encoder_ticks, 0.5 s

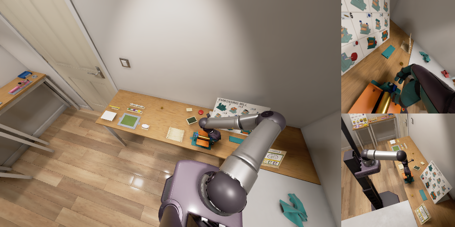R joints 29 87 44 100 73 -80 -13, 456 -52 925, -1 0 -100, 1 -100 0, 31, tips 15 24 124, 24 70 125, 6 70 125, -10 40 64, -22 40 58. Torso joints 950. Base. Camera 11 173 1823, 53 16 -83, 28 -96 0
2378,3036,2544,3188,2880,1138,1900,31,15,24,124,24,70,125,6,70,125,-10,40,64,-22,40,58,950,0,0,2048

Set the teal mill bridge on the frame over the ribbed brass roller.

2395,2996,2573,3222,2904,1118,1888,31,15,24,124,24,70,125,6,70,125,-10,40,66,-21,39,60,949,0,0,2048
